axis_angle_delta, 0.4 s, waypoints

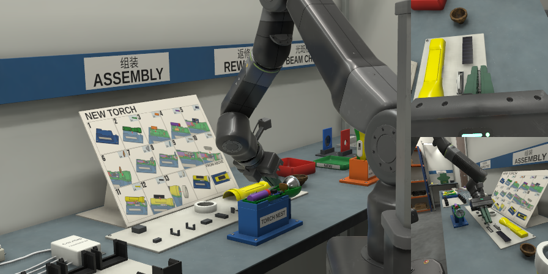R 640 219 858, 62 -42 -66, -57 -82 -1, 4. Base. Camera -919 222 1240, 98 11 -16, 10 -99 -4

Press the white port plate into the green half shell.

position: -12.4 -1.1 8.3; rotation: 0.75 -0.34 -0.56 0.6; gripper: 0.0
